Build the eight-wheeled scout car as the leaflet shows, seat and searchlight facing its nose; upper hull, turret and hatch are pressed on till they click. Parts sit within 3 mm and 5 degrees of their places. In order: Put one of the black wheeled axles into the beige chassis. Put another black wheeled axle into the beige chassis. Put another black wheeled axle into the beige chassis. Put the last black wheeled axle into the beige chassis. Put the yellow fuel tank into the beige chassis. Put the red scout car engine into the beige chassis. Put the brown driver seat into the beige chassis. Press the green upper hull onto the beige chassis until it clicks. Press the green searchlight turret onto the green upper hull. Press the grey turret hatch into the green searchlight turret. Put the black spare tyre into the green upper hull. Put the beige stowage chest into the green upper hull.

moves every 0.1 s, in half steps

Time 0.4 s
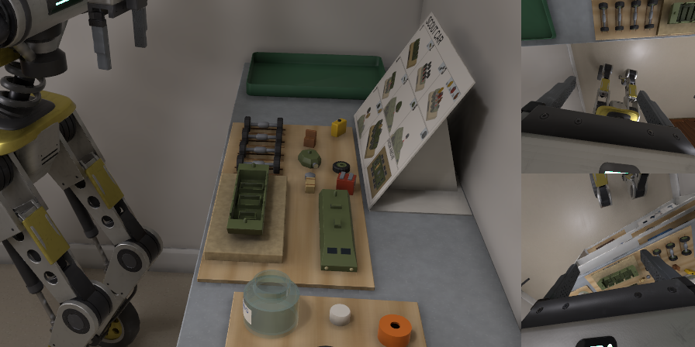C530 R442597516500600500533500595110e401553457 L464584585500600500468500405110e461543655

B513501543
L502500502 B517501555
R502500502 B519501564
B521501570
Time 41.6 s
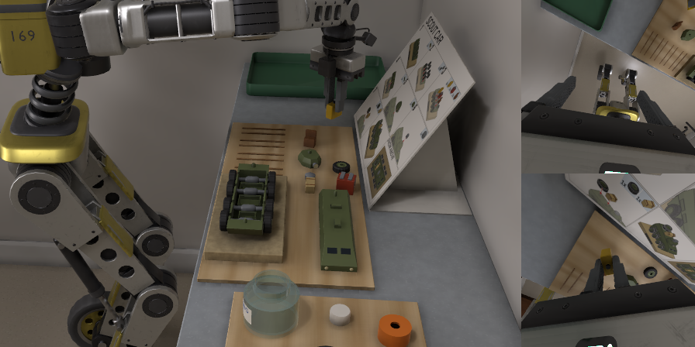C530 R539645573501600500571499430017e497578519 L470584622500600500516500401110e434543683

R447472419500526502500
R445486415500530502500e478470401
R443496415500534502500e470474404
R443500415500536502500
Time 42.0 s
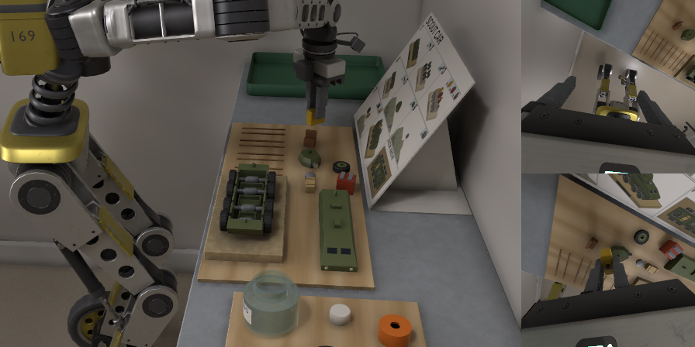C530 R528642555501600501553500415017e492571497 L470584622500600500516500401110e434543683

R442502413500538502500
R442502413500538502500
R445500415498538502500
R444502413498538502500
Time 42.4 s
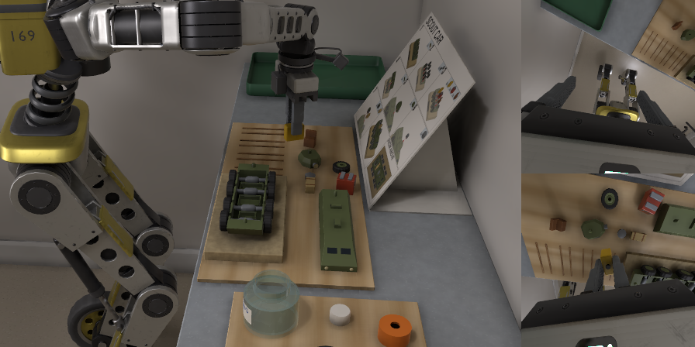C530 R516642536500600500527500404017e482570477 L470584622500600500516500401110e434543683

R442502413500536500500
R443502415500534500500
R445504417500530502500
R447510421498526502500
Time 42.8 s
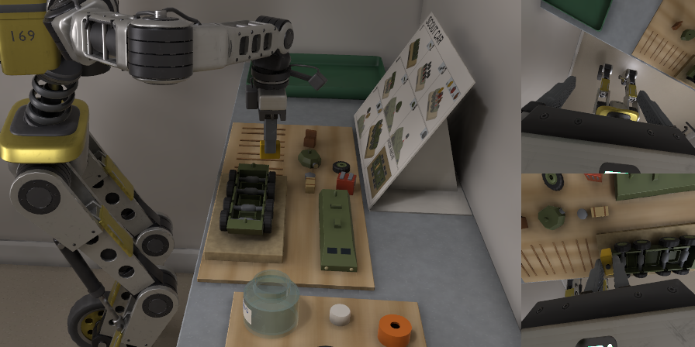C530 R503643518500600501503501400017e466574460 L470584622500600500516500401110e434543683

R456518433498520500500
R465522446500514500500
R478524465500508502500
R489522483
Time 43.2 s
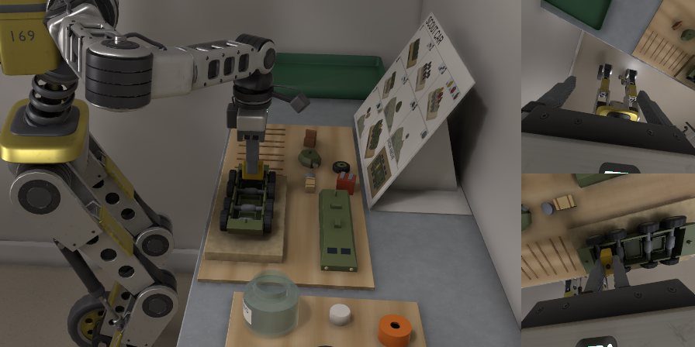C530 R497647508500600501494501400017e453580452 L470584622500600500516500401110e434543683

R498514494
hold
hold
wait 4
R498506500500500498500
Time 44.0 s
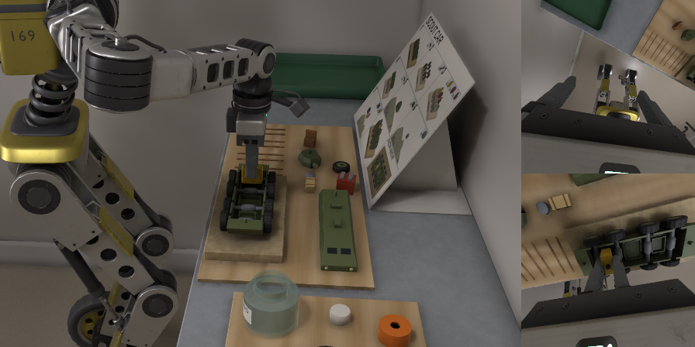C530 R497649507500600501494501400017e453581451 L470584622500600500516500401110e434542683

R498512500498500496500
R498516500
R500516500
R500512500
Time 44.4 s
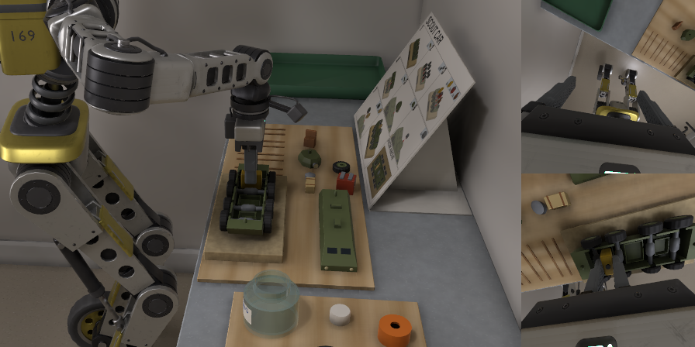C530 R496652507501600500494500400017e453581451 L470584622500600500516500401110e434542683

R500508500
R500504500
hold
hold
R500500500500500500510
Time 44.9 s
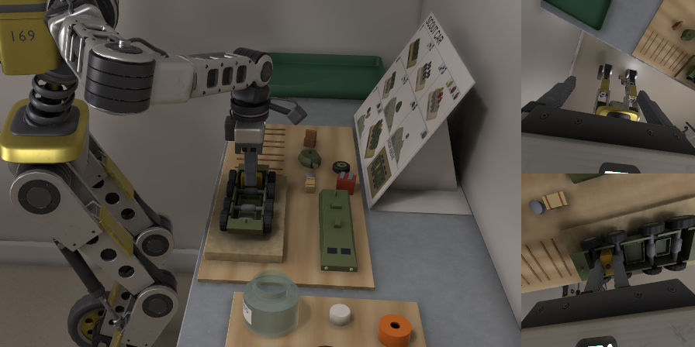C530 R496653507501600500494500400017e453581452 L470584622500600500516500401110e434542683

R500500500500500500507
hold
hold
hold
hold
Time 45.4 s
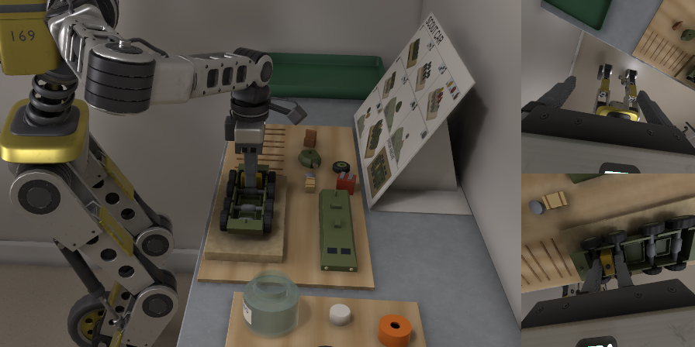C530 R496653507501600500494500400024e453581452 L470584622500600500516500401110e434542683

R500484500
R502468502
R518464505500502500500
R539472510500506500500
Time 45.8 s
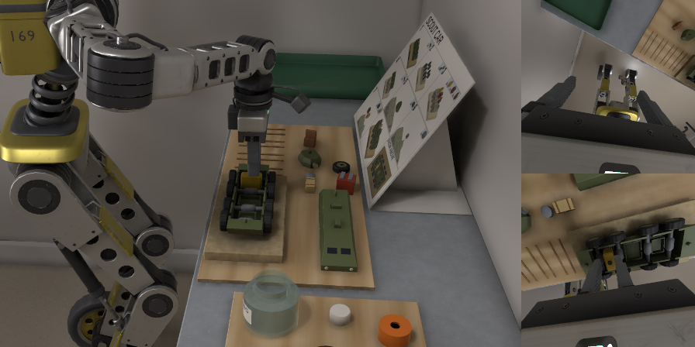C530 R499647508501600500493500400024e454580452 L470584622500600500516500401110e434542683

R569482518500510500500
R592490524500512500500e571472544
R602496528502514502500e575474553
R602500528500518502516e574478561
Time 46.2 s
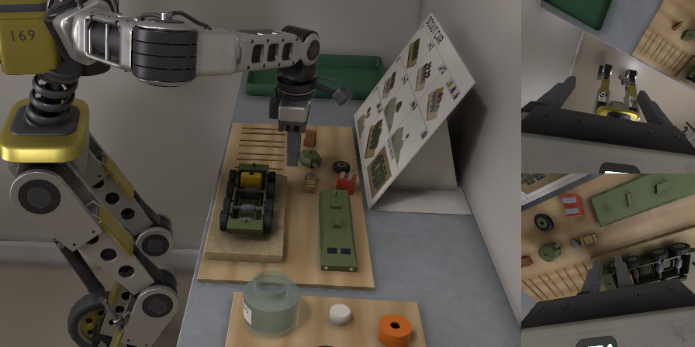C530 R519645513500600500483500401024e468575461 L470584622500600500516500401110e434542683

R604504528500518500500
R600510526500516498500
R586520523500512498500
R567530518500508500500
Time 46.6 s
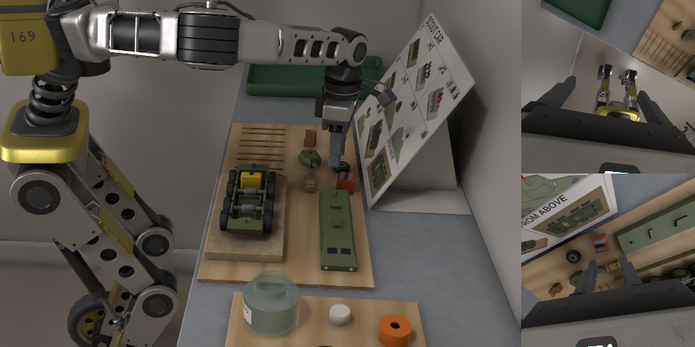C530 R538648519500600500472500404040e482575475 L470584622500600500516500401110e433543682

R543532509
R520528503500502498500
R506516500
hold
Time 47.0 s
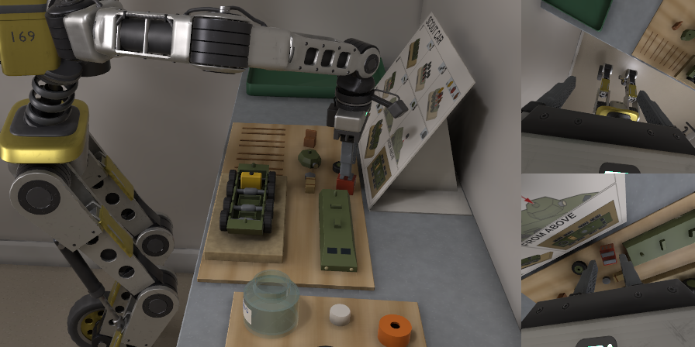C530 R542652520500600500471500404040e485578480 L470584622500600500516500401110e433543682

hold
hold
R500500500
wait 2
R500510500500498500500
R498520498
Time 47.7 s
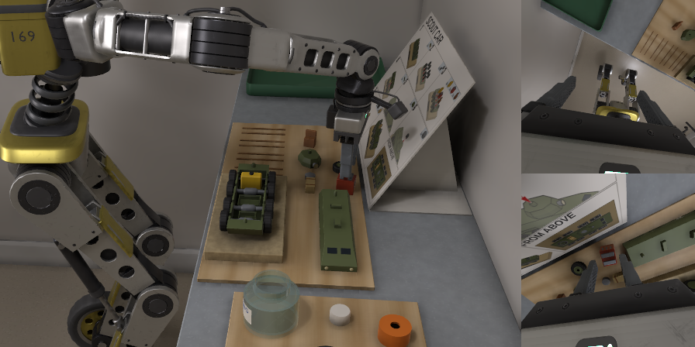C530 R542654520500600500472500404040e485578480 L470584622500600500516500401110e434543682

R500528498500498502500
R500532500
R500526502
R500516500
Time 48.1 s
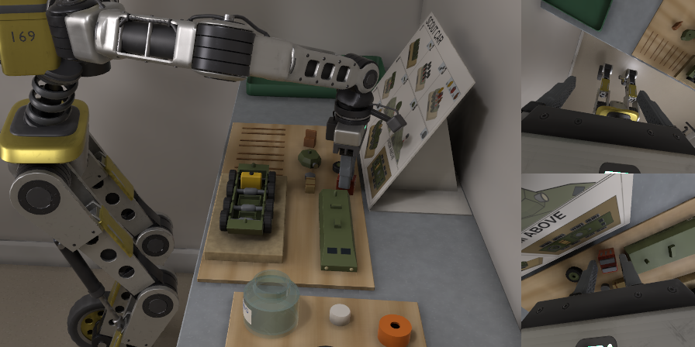C530 R542660520499600500472500404040e486581481 L470584622500600500516500401110e433543682

R500506500
R500502500
R500500500500500500483
hold
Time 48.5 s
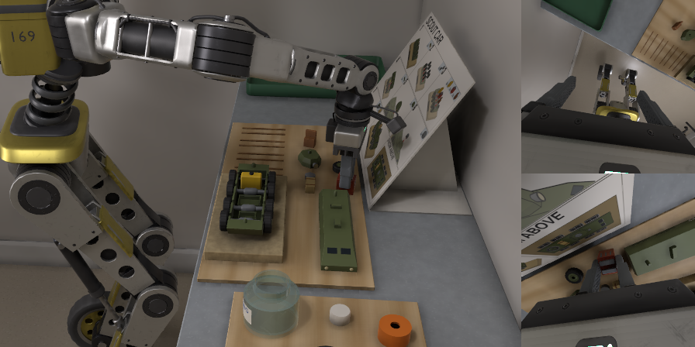C530 R542660520500600500472500404027e486582481 L470584622500600500516500401110e433543682

R500500500
hold
R500500500500500500495
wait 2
R498484500
R496464498
R486442493
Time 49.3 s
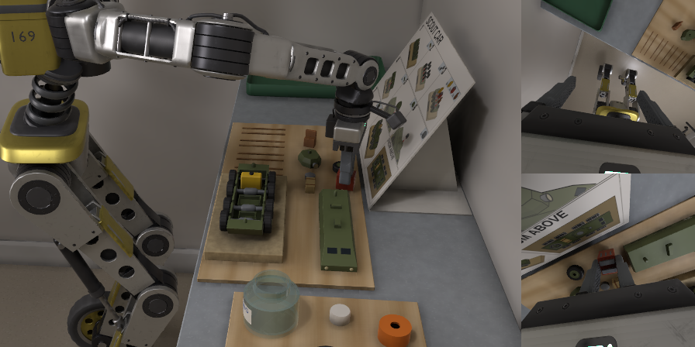C530 R542656520500600500472500404027e486580480 L470584622500600500516500401110e434543682

R471430484500498500500e472462466
R450432473500494500500
R432446464500492500500
R419468457500488500500
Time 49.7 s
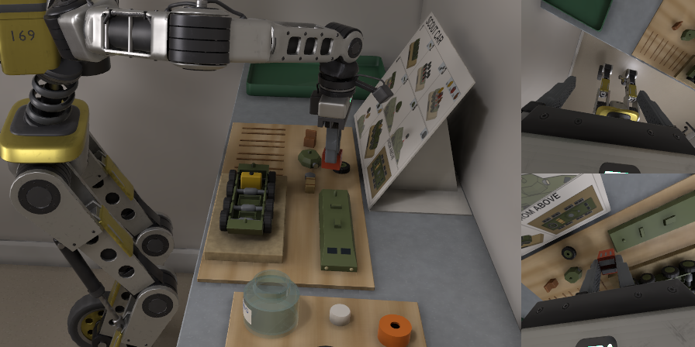C530 R532643514501600500476500403027e477573470 L470584622500600500516500401110e434542683

R413482453500486502500
R409494454500486502500
R411502453500486500500
R413508455500486500500
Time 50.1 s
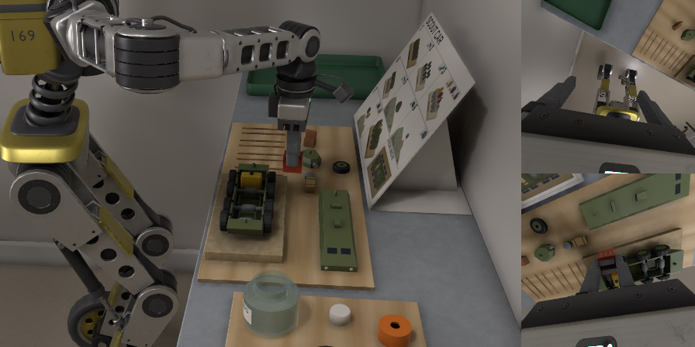C530 R513641504501600500486501401027e460577455 L470584622500600500516500401110e434542683

R417514457500488502500
R430522464498492502500
R446528471498494502500
R469530482
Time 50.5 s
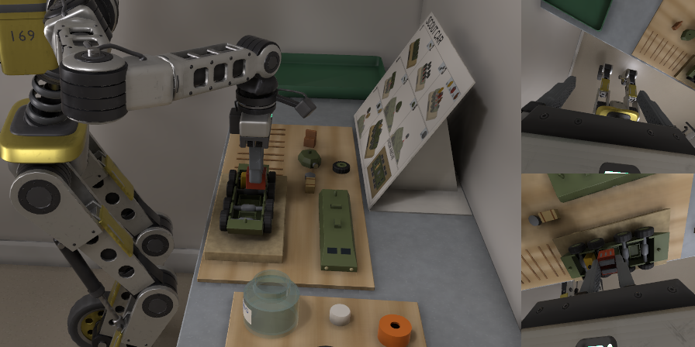C530 R498645496500600500493500400027e444584448 L470584622500600500516500401110e434542683

R486526493500498500500
R496514498
R498504500
hold
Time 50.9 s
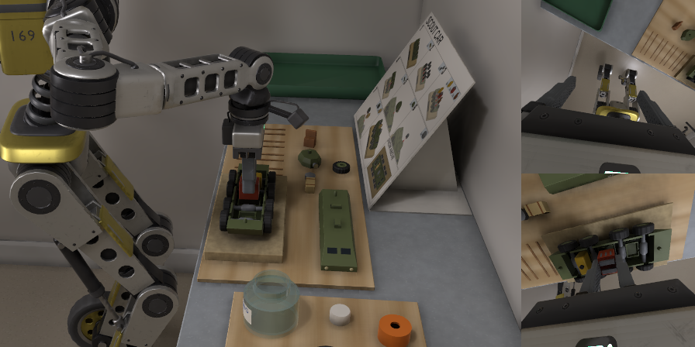C530 R496648495500600500494500400027e442585447 L470584622500600500516500401110e434542683

R500500500
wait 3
R502506500
R502512500500500502500
R502516500
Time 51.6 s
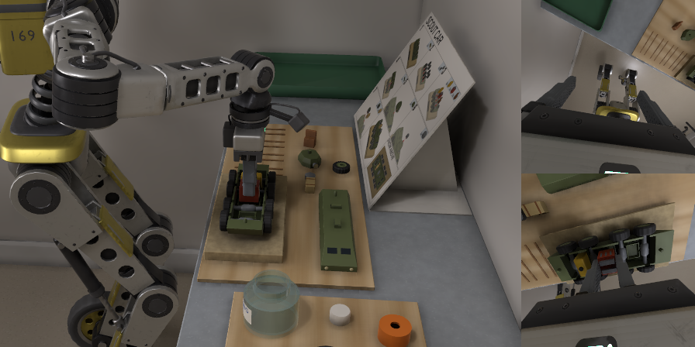C530 R496650495499600500494500400027e443585448 L470584622500600500516500401110e434542683

R500516500
R500514500
R500510500
hold
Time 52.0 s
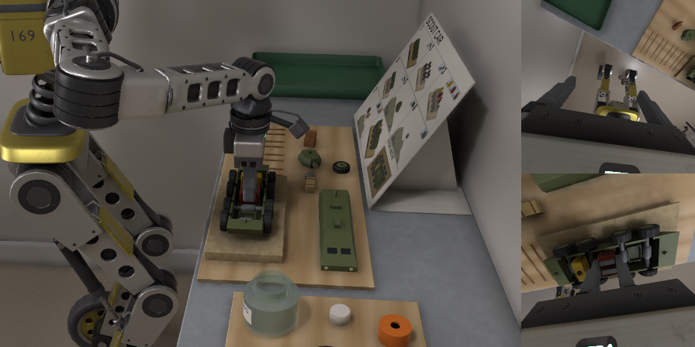C530 R496653495500600500494500400027e444585448 L470584622500600500516500401110e434542683

hold
R500500500500500500510
R500500500500500500507
hold
hold
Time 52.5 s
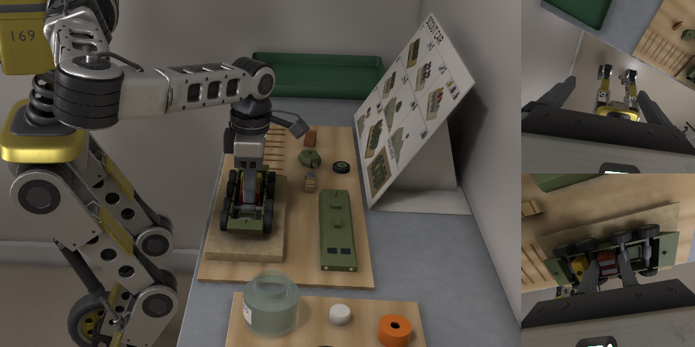C530 R496653495500600500494500400034e443585448 L470584622500600500516500401110e434542683

hold
hold
R500484500
R500468502
R507462516
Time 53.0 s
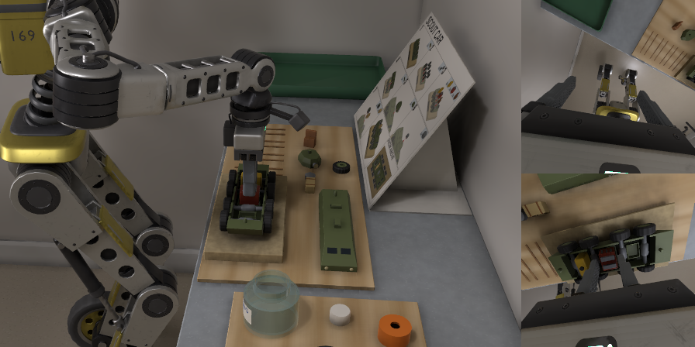C530 R496648496500600500494500400034e443585448 L470584622500600500516500401110e434542683

R516466533500502500500
R528474560500506500500e562464524
R537484582500508500500
R544490593500510500500
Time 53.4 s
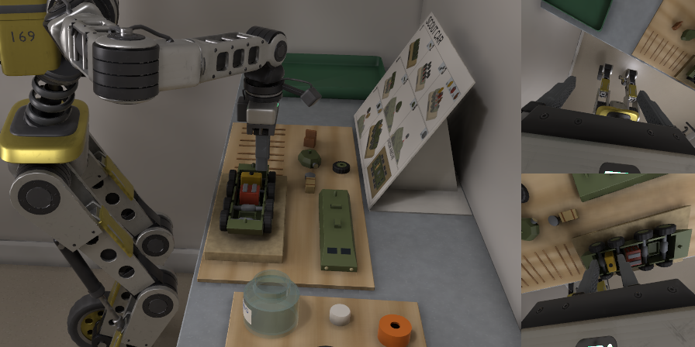C530 R503643510500600500490500401034e456578453 L470584622500600500516500401110e434543682

R542498598502510500484
R542500600502510500500
R544500597500512500500
R544500597500512500500
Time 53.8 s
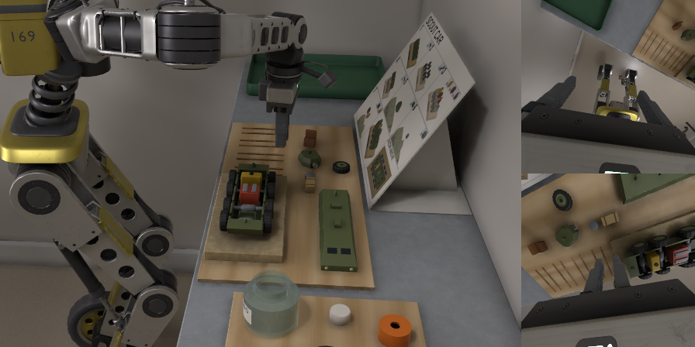C530 R512643531499600500481500402018e475572468 L470584622500600500516500401110e434543682

R544500597502512498500
R544500599502512498500e560488590
R542502598500512500500
R542508596500510500500
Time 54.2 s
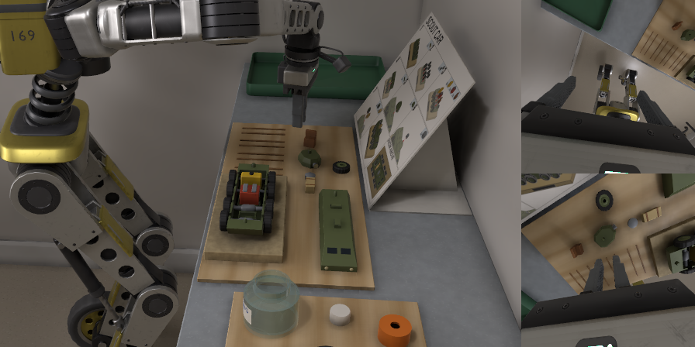C530 R521644553499600500472500404018e488570488 L470584622500600500516500401110e434542682

R542516592502508498500
R535526576502506498500
R526534559500504498500
R516534533
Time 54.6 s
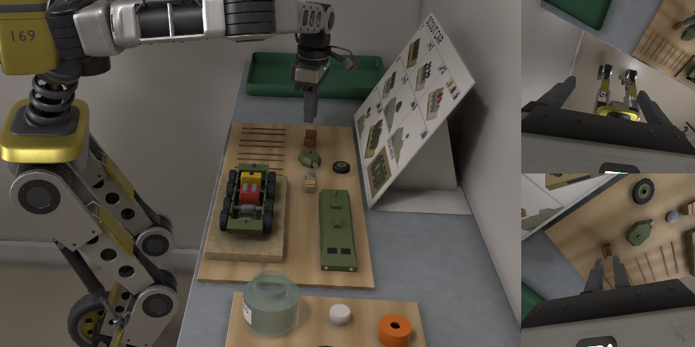C530 R528650568500600500468500405018e495574506 L470584622500600500516500401110e434542683

R509530513
R504518502
R500506500502500500500
hold
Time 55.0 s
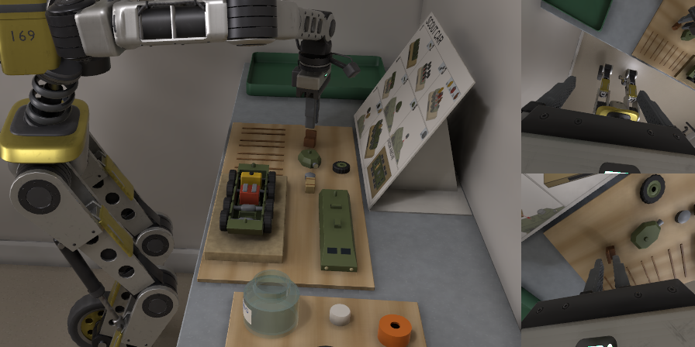C530 R528653569500600501468501405018e496577508 L470584622500600500516500401110e434542683

hold
hold
R500508498498502500500
R500516498
R498524500
